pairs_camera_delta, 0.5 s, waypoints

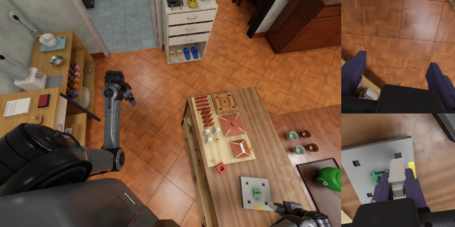R 565 497 708, 0 36 93, -8 93 -36, 23. L -258 -87 822, 0 36 93, 76 61 -24, 94. Base. Head 41 69. Camera 1762, 0 -36 -93

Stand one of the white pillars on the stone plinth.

R: position x=+0 y=+7 z=+17 rotation rx=-0.1 ry=+0.2 rz=-0.1 grip=-23 | L: position x=+0 y=+0 z=+0 | base forward=+0 left=+0 turn_left=+0.0
